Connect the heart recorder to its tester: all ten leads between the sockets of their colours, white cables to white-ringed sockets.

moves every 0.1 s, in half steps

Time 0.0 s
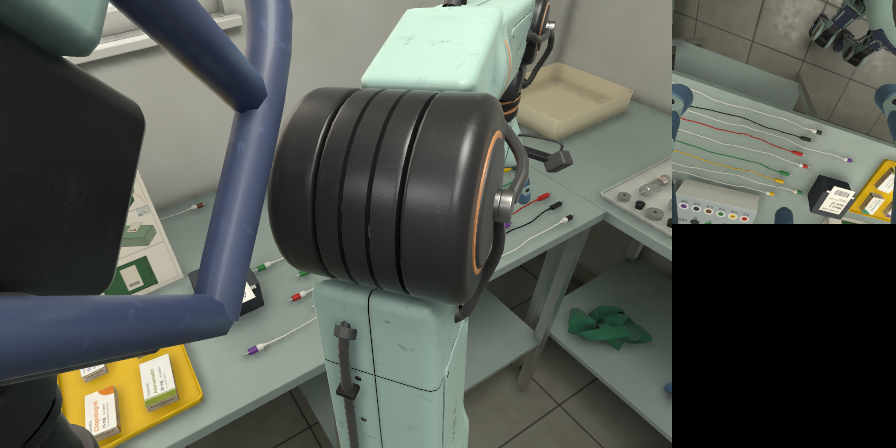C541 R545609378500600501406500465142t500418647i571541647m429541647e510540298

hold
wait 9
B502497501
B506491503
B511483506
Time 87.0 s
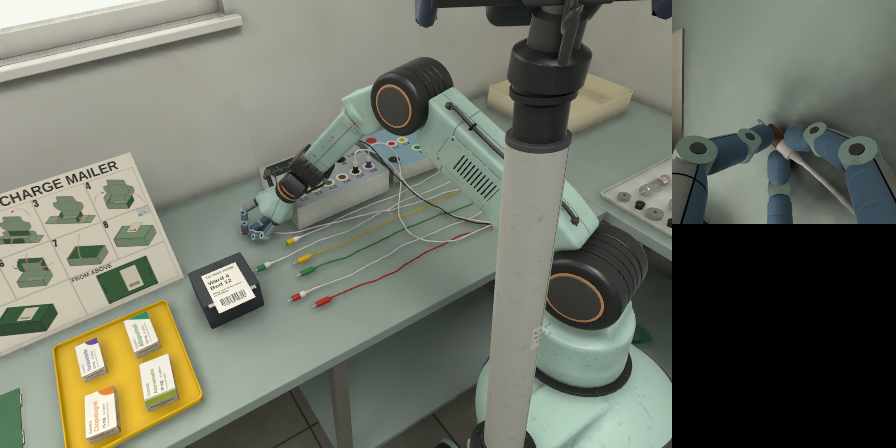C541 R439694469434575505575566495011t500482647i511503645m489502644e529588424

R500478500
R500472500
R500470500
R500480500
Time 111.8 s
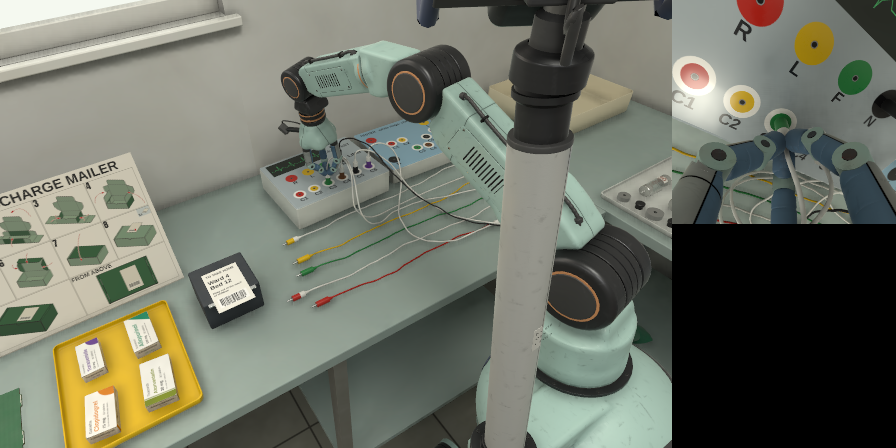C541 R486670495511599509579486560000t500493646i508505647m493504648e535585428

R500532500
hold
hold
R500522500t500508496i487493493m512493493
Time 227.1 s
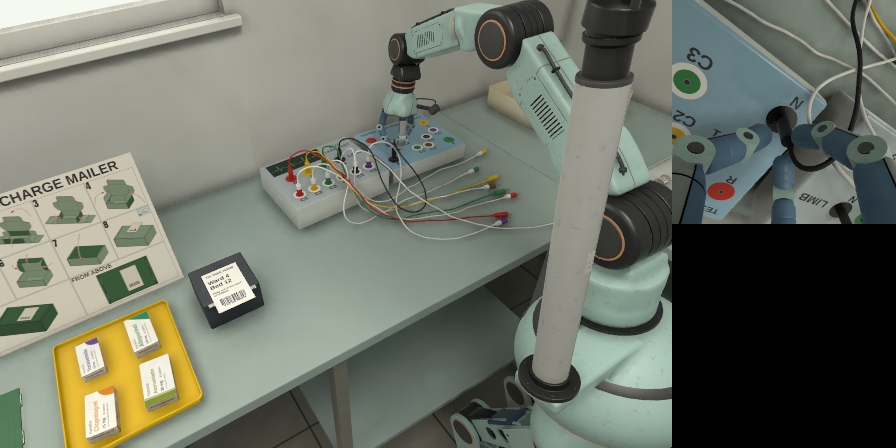C541 R532673528489599491421486441020t500481647i516507646m485508646e577580462

Rt500505500i497500501m503499501
R498498498
R498498496500498498500t500505500i496499500
Rt500505500i496498500m505497500
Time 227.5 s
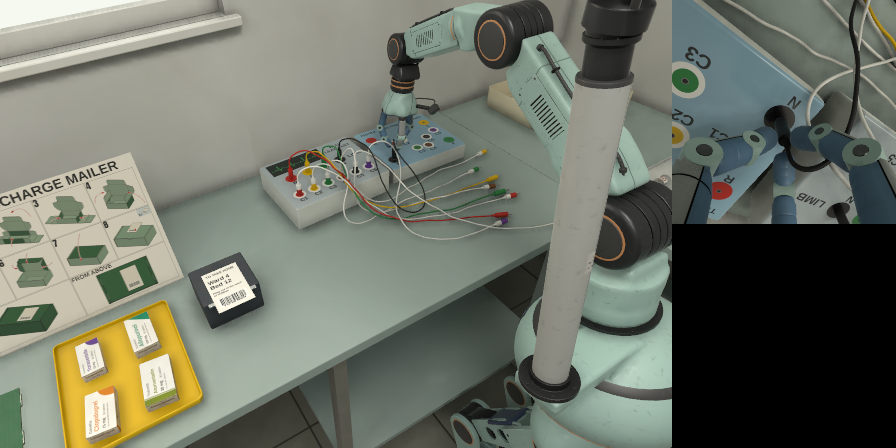C541 R532673527490599491421486440012t500486647i512507646m488507647e577580461

R498500500t500505500i496498500m505497500
Rt500505500i496498500m505497500
R500502500t500505500i495498500m505497500
R500506500t500505500i495498500m505497500
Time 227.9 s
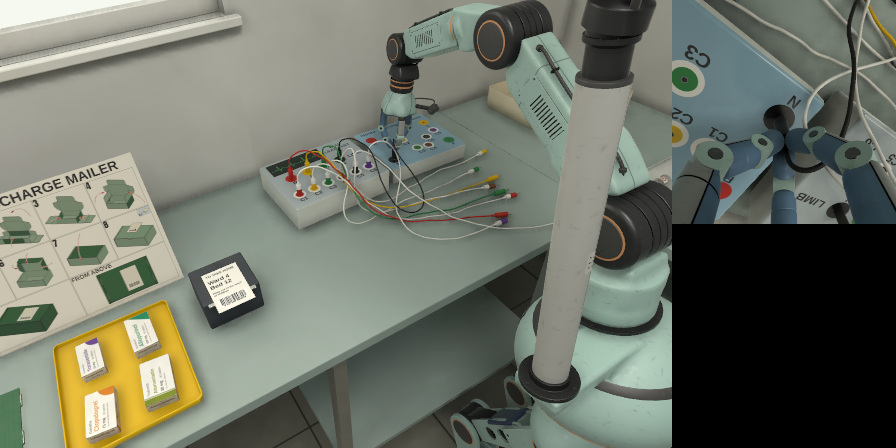C541 R532673527490599491421486440003t500491647i509505647m492505647e577580461

R500512500t500505500i500500499m501500499
R500518500t500504498i494497497m507496496
R502522500t500507496i489494494m511493493
R500524498t500508495i486491492m515490491
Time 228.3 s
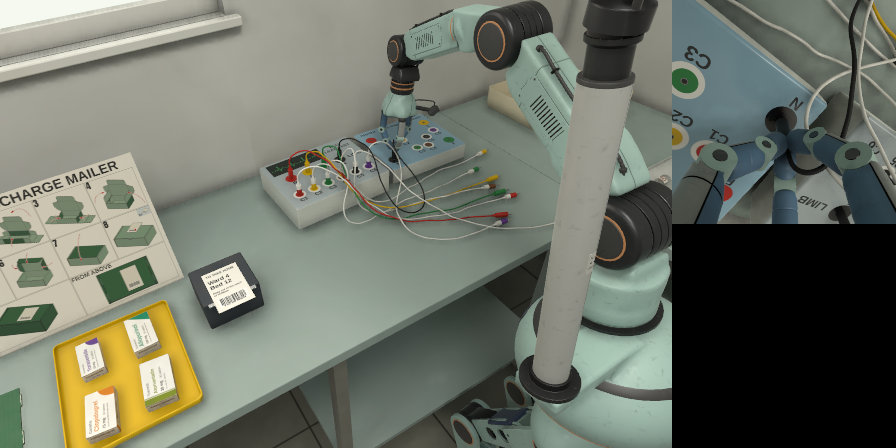C541 R532674528489599491421486440000t500495646i508505647m493505647e577580462

R500528498
R500532498
R500530498
hold
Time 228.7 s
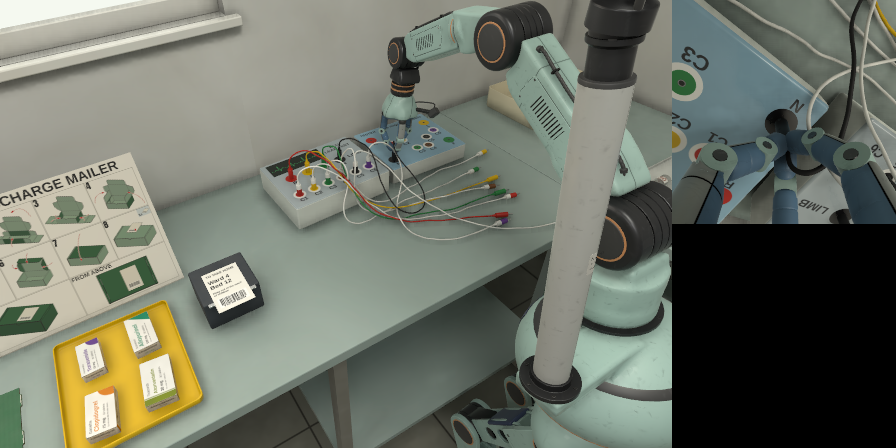C541 R532675527489599492421486440000t500495645i508505646m494505647e576581462

hold
hold
R498522498t500506497i489494494m511492494
R498512498t500505498i491494496m510493495
R498504498t500504498i492495496m509494495
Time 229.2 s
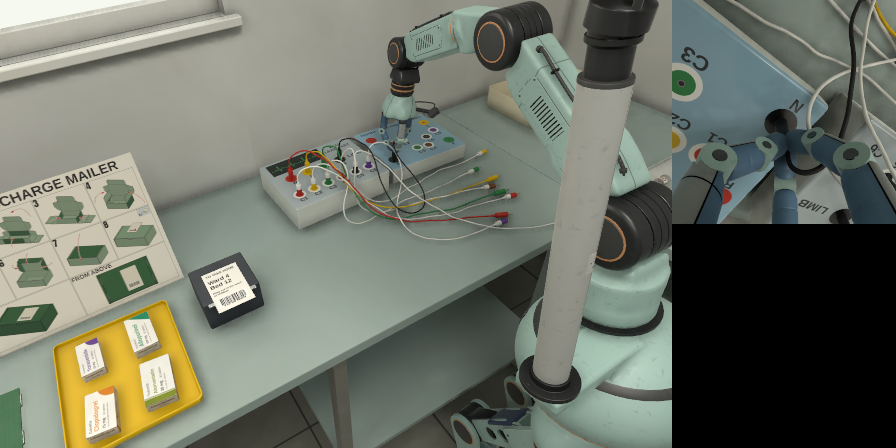C541 R532675527489599491421486440000t500495646i508504647m494505647e576581462

R500498498m508494496
R500496500t500504498i493496496m508495496
Rt500504498i493497497m507496496
hold
Ri493497497m508496496
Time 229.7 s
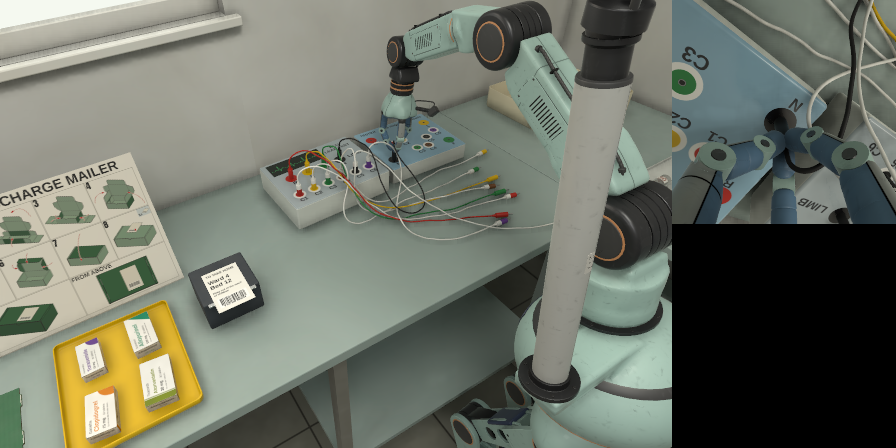C541 R532674527490599491421486440001t500493647i509504648m492504648e576581462

Rt500504498
R500496498t500500499i497499497m504498497
R498494498t500493499i503503498m496502498
Rt500489500i508506499m492505499
Rt500489500i509506500m491506499
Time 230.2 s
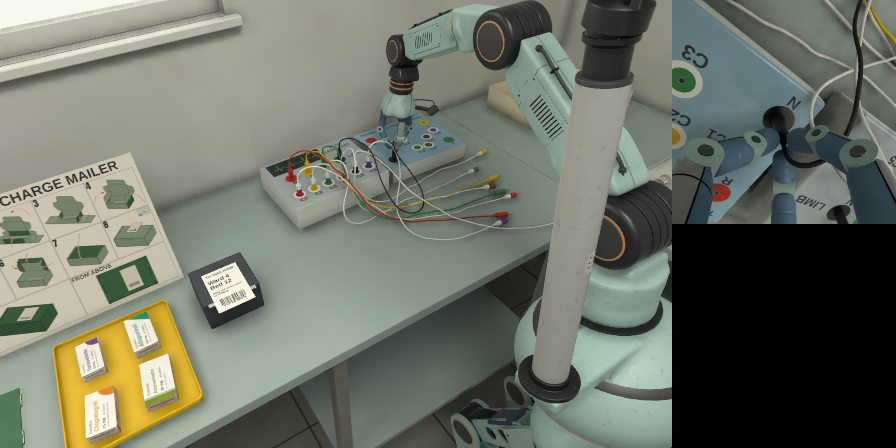C541 R532674527490599491421486440012t500485646i512507646m488507646e576580461

Rt500493501i508506501
Ri504503500m496502500
Ri502502500
hold
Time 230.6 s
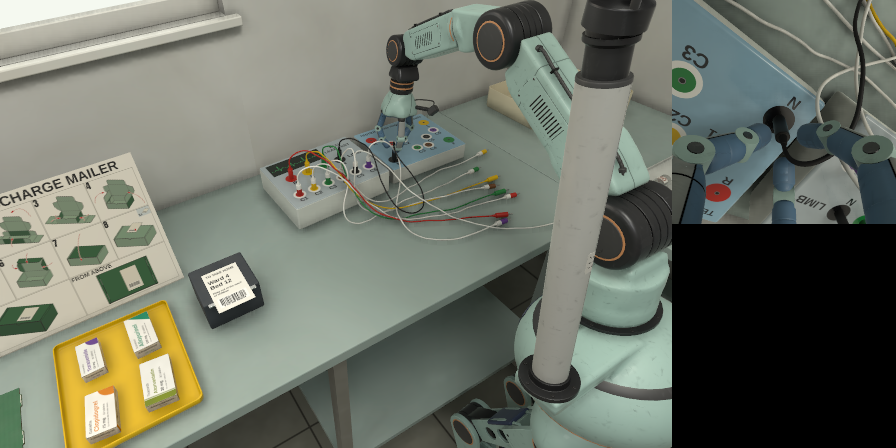C541 R532674527490599491421486440024t500480647i518510646m483510646e576580461

Ri501501501
R500498500
R500482500500502500500
R504464496502504496500
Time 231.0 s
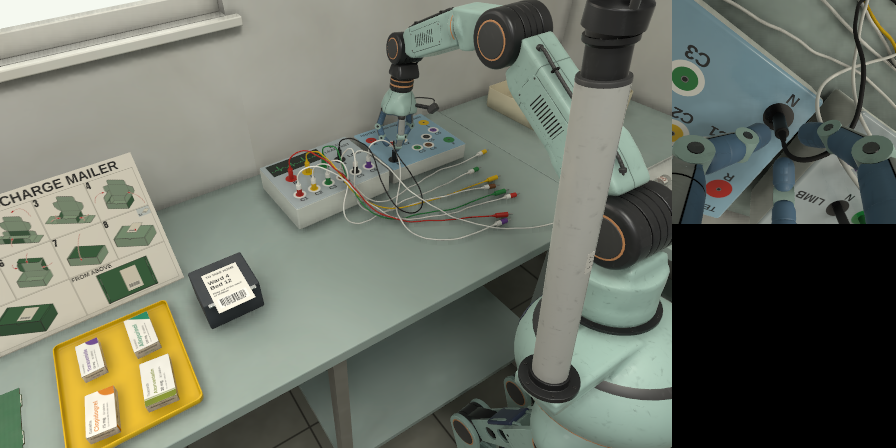C541 R532671527490599491420487441025t500480647i519511647m483510646e577580461

R518450476505508488500i499500500
R534448455508514479500i498499499
R554458431509520469500
R567474414511524461500
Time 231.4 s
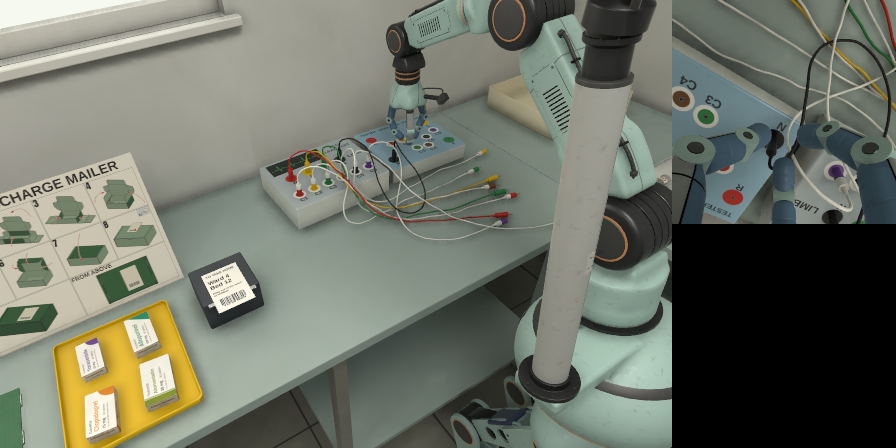C541 R542662516507600497413505451024t500480647i517510646m483510646e579568451

R572494407514526457500
R574508407514528457500
R572520409514528457500
R571530411512528457500
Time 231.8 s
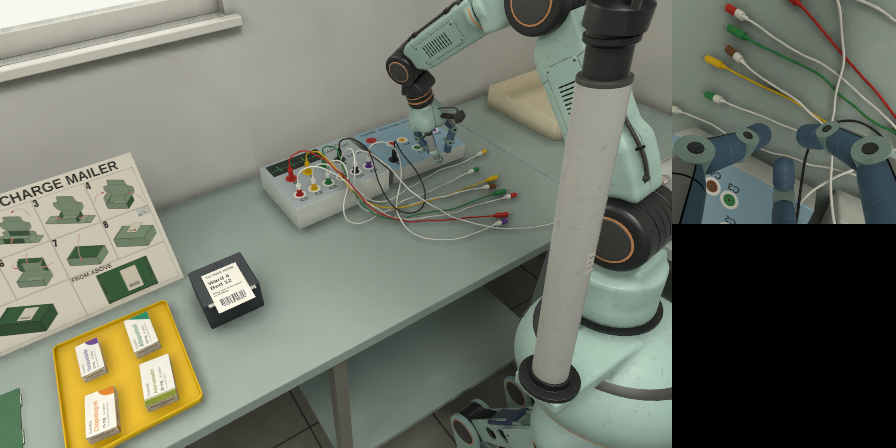C541 R559664496537593504412537472023t500480647i517510646m483510646e580558438

R565540416512526459500
R560550424513524461500
R552562433511524463500
R543568446509522467500
